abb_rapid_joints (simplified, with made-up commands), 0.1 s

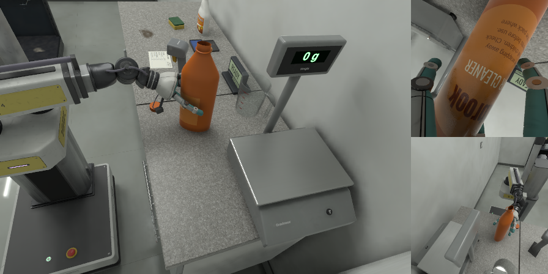R joints -100 5 5 -50 -31 -36, 34 668 133, 24 91 -33, -97 25 -1, 142, tips 0 -82 147, 71 41 147, -71 41 147. Torso joints 604. Camera 613 447 660, -58 28 -77, 30 95 12
MoveAbsJ [-99.8,5.1,5.1,-50.2,-30.9,-36.3], v10, fine, tool0;
g_MoveTo 142.1;
Set_thumb [0.0,-81.8,146.7];
Set_index [70.7,40.8,146.7];
Set_middle [-70.7,40.8,146.7];
Set_torso [604.1];

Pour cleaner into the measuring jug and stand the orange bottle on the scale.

MoveAbsJ [-99.8,4.6,4.6,-52.2,-30.3,-34.5], v200, fine, tool0;
Set_index [70.7,40.8,146.8];
Set_middle [-70.7,40.8,146.8];
Set_torso [576.2];
